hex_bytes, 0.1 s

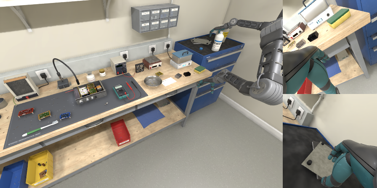R 827 543 1602, -18 98 12, -82 -22 52, 54, tips 15 12 124, 21 81 125, 4 81 125, -12 82 122. L 534 722 871, 1 100 0, 56 -1 -83, 96, tips 15 12 123, 21 -106 124, 4 -106 125, -13 -107 122. Base. Camera 1346, -1 66 75, 100 1 0

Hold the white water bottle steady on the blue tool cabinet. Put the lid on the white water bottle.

81B8128028008008007008008008008008008008008008008008008008008008008008008000008008008008008008008008008008008008008077DF800
